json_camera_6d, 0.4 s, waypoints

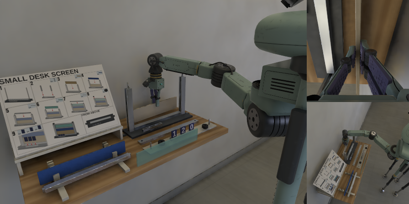R 17 7 1228, 2 94 35, -64 -25 73, 7. Base. Camera 1310, -3 -94 -34
{"arm": {"position": [0.017, 0.007, 1.228], "rotation": [-0.772, 0.236, -0.591, -0.636, -0.254, 0.729], "gripper": 0.007}, "base": [0.000, 0.000, 0.000]}

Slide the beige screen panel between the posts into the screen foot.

{"arm": {"position": [0.002, -0.120, 1.159], "rotation": [-0.789, 0.232, -0.570, -0.615, -0.286, 0.735], "gripper": 0.000}, "base": [0.000, 0.000, 0.000]}
